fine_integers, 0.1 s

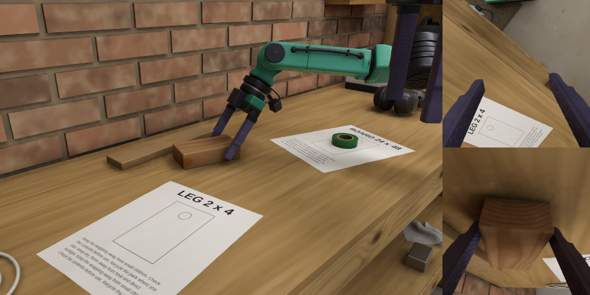R 650 -373 23, 50 27 -82, -47 88 0, 80. L 423 -2 237, 0 0 -100, 0 100 0, 80. Camera 621 396 341, 3 -92 -38, -100 -3 0
64993,-37311,2314,-6147,24723,1941,7986,42289,-163,23744,5,-31396,-16,8000

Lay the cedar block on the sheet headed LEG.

65060,-37299,2206,-6124,24723,1896,7986,42266,-195,23750,5,-31404,-9,8000
